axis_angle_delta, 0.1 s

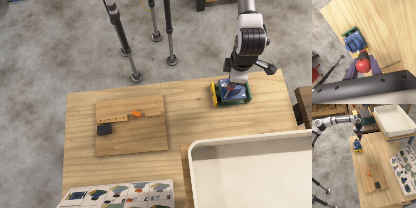R 842 73 236, 1 1 -100, 80 -60 0, 31. Base. Camera 1072 -254 995, -34 6 -94, 43 90 -9

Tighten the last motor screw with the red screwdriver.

position: 0.1 -0.1 -0.3; rotation: -0.01 0.01 -1.00 32.5; gripper: 2.2
base: 0.0 0.0 0.0
